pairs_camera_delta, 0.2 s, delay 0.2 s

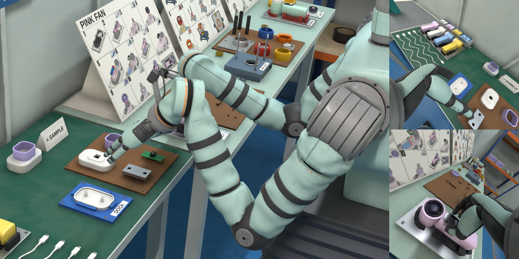R -23 -55 1762, -29 80 52, 37 -41 83, 3, tips 15 28 91, 15 51 92, 5 36 63. L -146 24 1377, -32 18 93, 69 -63 36, 81, tips 13 10 103, 18 -89 104, 3 -90 105. Base. Camera 897, 10 -86 -50

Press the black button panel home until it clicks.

R: position x=-1 y=+8 z=+5 grip=+1 thumb thumb_x=+0 thumb_y=+0 thumb_z=+0 index index_x=+0 index_y=+0 index_z=+0 middle middle_x=+0 middle_y=+0 middle_z=+0 | L: rotation rx=+0.1 ry=+0.0 rz=+0.1 | base forward=+0 left=+0 turn_left=+0.0
